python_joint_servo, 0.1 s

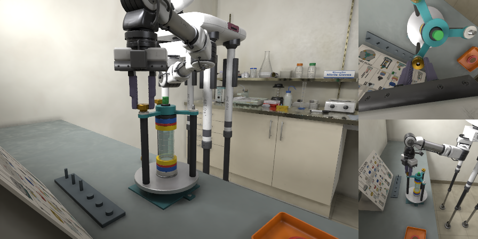R joints -67 102 81 61 83 103 146, 755 371 240, 0 0 -100, -62 78 -1, 27. Torso joints 676. Base. Camera 1073 735 302, -76 -62 -20, -63 78 0
arm.servo_j([-1.174, 1.782, 1.422, 1.067, 1.450, 1.797, 2.544])
arm.gripper.move(0.027)
torso.move(0.676)
base.move(0.000, 0.000, 0.000)

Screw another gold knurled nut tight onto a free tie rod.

arm.servo_j([-1.174, 1.780, 1.418, 1.067, 1.453, 1.799, 2.670])
arm.gripper.move(0.019)
